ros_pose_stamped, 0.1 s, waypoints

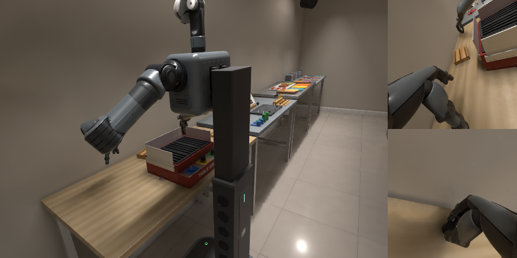R 602 -518 34, 0 0 -100, 86 -51 0, 21, tips 16 25 123, 25 62 124, 6 63 124, -14 43 56. L 463 253 168, 0 0 -100, -57 82 0, 96, tips 17 13 122, 29 -105 124, 6 -107 125, -13 -40 66. Base. Camera -509 808 656, 57 -75 -33, -81 -58 -6
right_pose: {position: {x: 0.6018, y: -0.5178, z: 0.0344}, orientation: {x: -0.869, y: -0.495, z: 0.001, w: 0.002}}
right_gripper: {position: 0.0212}
right_thumb: {thumb_x: 0.0161, thumb_y: 0.0247, thumb_z: 0.1232}
right_index: {index_x: 0.0249, index_y: 0.0622, index_z: 0.1244}
right_middle: {middle_x: 0.0056, middle_y: 0.0626, middle_z: 0.1245}
right_ring: {ring_x: -0.0136, ring_y: 0.0430, ring_z: 0.0561}
left_pose: {position: {x: 0.4632, y: 0.2525, z: 0.1678}, orientation: {x: -0.297, y: 0.955, z: -0.001, w: 0.000}}
left_gripper: {position: 0.0960}
left_thumb: {thumb_x: 0.0170, thumb_y: 0.0132, thumb_z: 0.1217}
left_index: {index_x: 0.0289, index_y: -0.1048, index_z: 0.1239}
left_middle: {middle_x: 0.0056, middle_y: -0.1070, middle_z: 0.1248}
left_ring: {ring_x: -0.0131, ring_y: -0.0404, ring_z: 0.0665}
base: {forward: 0.0000, left: 0.0000, turn_left: 0.000}

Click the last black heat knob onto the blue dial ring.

right_pose: {position: {x: 0.5626, y: -0.5205, z: 0.0878}, orientation: {x: -0.827, y: -0.563, z: 0.001, w: 0.001}}
right_gripper: {position: 0.0062}
right_thumb: {thumb_x: 0.0181, thumb_y: 0.0367, thumb_z: 0.1207}
right_index: {index_x: 0.0239, index_y: 0.0564, index_z: 0.1224}
right_middle: {middle_x: 0.0056, middle_y: 0.0571, middle_z: 0.1220}
right_ring: {ring_x: -0.0134, ring_y: 0.0426, ring_z: 0.0565}
left_pose: {position: {x: 0.4627, y: 0.2524, z: 0.1683}, orientation: {x: -0.295, y: 0.956, z: -0.001, w: 0.001}}
left_thumb: {thumb_x: 0.0173, thumb_y: 0.0127, thumb_z: 0.1214}
left_index: {index_x: 0.0293, index_y: -0.1061, index_z: 0.1235}
left_middle: {middle_x: 0.0056, middle_y: -0.1072, middle_z: 0.1248}
left_ring: {ring_x: -0.0133, ring_y: -0.0404, ring_z: 0.0666}
base: {forward: 0.0003, left: 0.0000, turn_left: 0.000}
